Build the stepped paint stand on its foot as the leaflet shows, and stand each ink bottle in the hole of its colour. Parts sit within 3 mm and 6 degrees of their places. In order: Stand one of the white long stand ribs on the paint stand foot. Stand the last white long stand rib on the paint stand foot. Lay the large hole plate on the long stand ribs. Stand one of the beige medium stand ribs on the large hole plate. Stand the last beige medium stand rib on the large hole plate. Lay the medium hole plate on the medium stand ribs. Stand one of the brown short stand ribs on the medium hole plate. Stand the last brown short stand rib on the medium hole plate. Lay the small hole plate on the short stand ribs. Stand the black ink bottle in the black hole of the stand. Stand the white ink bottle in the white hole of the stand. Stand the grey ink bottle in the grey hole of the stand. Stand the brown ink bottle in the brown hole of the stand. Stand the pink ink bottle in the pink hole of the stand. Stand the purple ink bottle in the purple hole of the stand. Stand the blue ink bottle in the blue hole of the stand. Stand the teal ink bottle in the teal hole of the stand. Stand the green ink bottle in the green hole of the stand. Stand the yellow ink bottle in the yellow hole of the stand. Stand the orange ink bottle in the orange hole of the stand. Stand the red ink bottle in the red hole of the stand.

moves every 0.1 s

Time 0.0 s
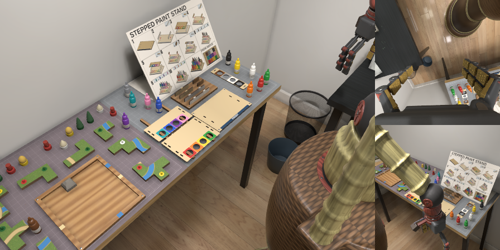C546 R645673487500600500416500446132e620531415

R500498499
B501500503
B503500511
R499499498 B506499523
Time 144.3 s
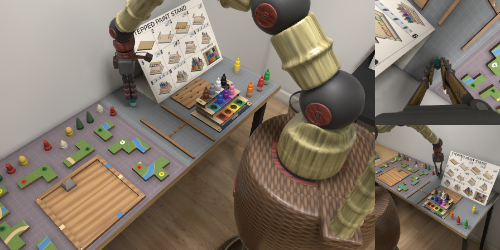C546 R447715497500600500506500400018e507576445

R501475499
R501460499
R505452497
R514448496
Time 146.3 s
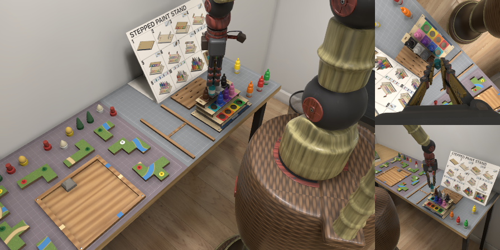C546 R523686482499600500506500400018e554533427

R512540497
R504529498
R501517498
R501507498
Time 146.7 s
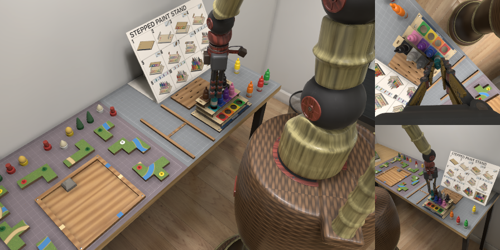C546 R526699482500600500506500400018e551540434

R501503498
Re499504501
hold
hold
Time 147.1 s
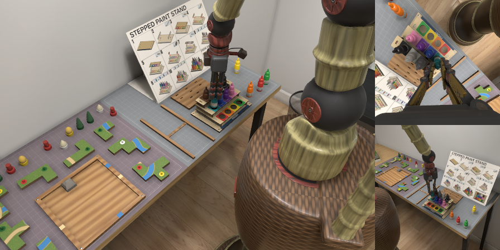C546 R526701482500600500506500400018e551541435

hold
R501500500499500500500
R502503500
R502507500499501500500
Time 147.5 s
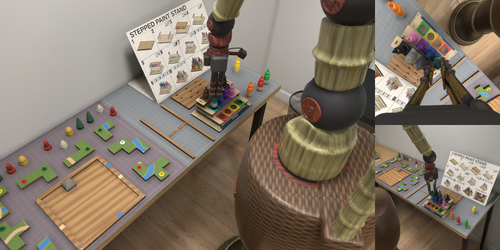C546 R526701482500600499506499400018e551542436

R501510499
R501511499
R501511499
R501508498
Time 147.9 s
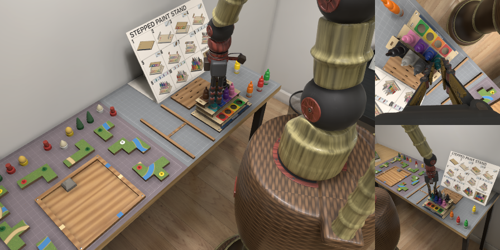C546 R526707482500600499505499400018e549545439

R501504498500500501510
R501500499500500501508
R501499499500500500500
hold
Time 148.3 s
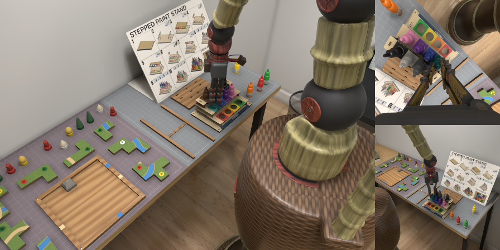C546 R526708482500600499505499400018e549546440

R500499499
hold
hold
hold
R501488498
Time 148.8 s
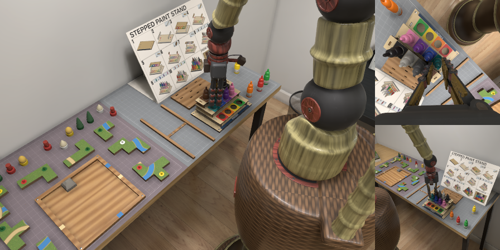C546 R526708482500600499505499400026e549546440

R501478499
R502474500
R506478503500500500506
R517485513
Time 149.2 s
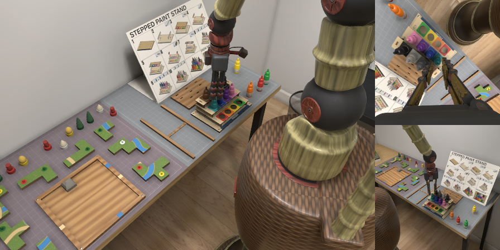C546 R527699483500600499505499400026e552541435

R528492524
R537497531
R540499534
R542501535
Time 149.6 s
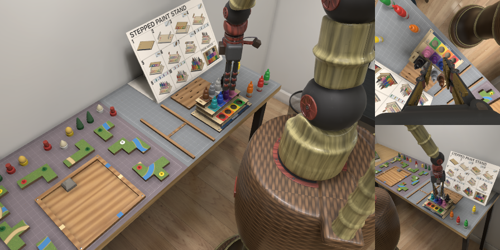C546 R541698495499600498505498400032e560542441

R542501535
R542502534502500499500
R541502534
R541502535
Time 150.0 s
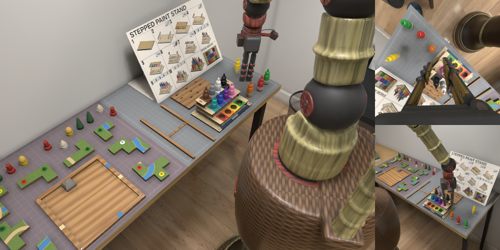C546 R558699510499600499505499400032e568546449

R541503536
R542504535
R541504534
R538505531501499499500
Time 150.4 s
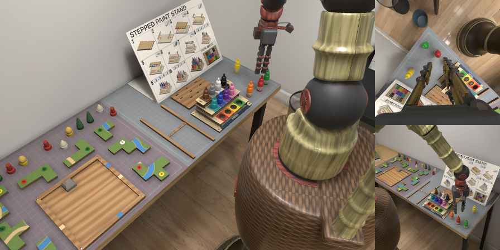C546 R573701523499600499505499400032e577552458

R533507527
R523507518
R512507509
R504505502
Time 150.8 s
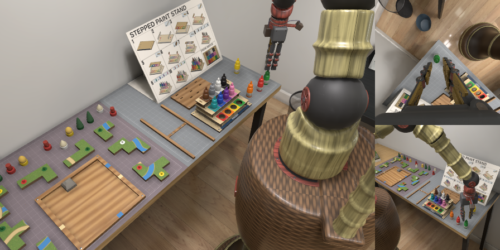C546 R585705534500600499506499400032e582558464

R501502500
R500500499
hold
hold
hold
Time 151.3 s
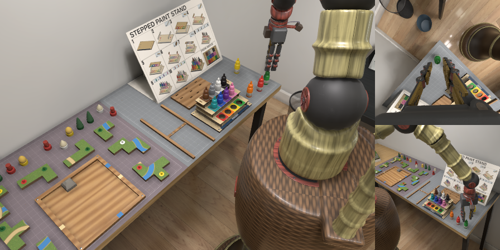C546 R585706534500600500506500400032e582559464

R501507499
R500516499
R500521498
R500518499501501500483
